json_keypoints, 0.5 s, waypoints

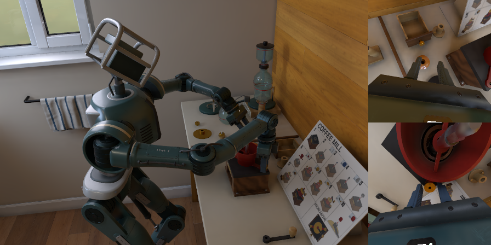R 571 -3 117, 1 1 -100, 21 98 1, 36. L 511 255 113, 59 -24 -77, -37 -93 1, 40. Base. Camera 485 -1078 933, -17 85 -50, 98 17 -6
{"right": {"points": [570.0, -3.5, 237.3, 565.4, -29.9, 117.1, 577.0, 24.4, 117.5]}, "left": {"points": [440.1, 283.6, 205.1, 499.8, 226.8, 112.8, 522.0, 282.9, 112.3]}, "base": [0.0, 0.0, 0.000]}

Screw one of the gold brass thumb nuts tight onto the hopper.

{"right": {"points": [570.3, -2.3, 237.2, 565.7, -19.2, 117.2, 576.5, 14.6, 117.3]}, "left": {"points": [440.1, 283.6, 205.1, 499.9, 226.8, 112.9, 522.0, 282.9, 112.4]}, "base": [-0.1, -0.2, 0.000]}
